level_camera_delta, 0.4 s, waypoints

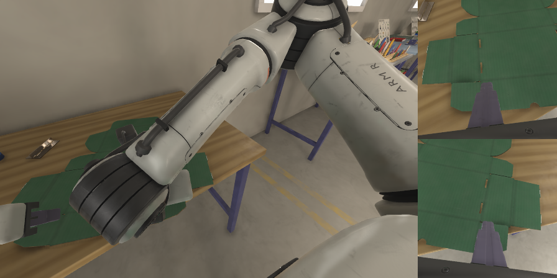R -114 346 221, -14 83 54, 97 0 25, 0. L -343 346 162, -14 83 54, 97 0 25, 0. Base. Camera 409, 0 63 78, 100 0 0

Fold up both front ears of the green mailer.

R515506505454499502553 L458507500460507478540 B500500500
